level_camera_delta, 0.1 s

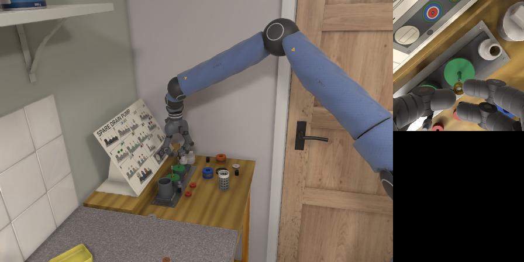R -110 676 1277, 0 100 0, 85 0 53, 3, tips 0 -15 159, 15 14 160, -15 8 159. Base. Camera 795, -2 40 92, 100 4 0

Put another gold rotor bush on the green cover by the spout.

R501508500500500500497t500502499i500497499m500500499 B500500500
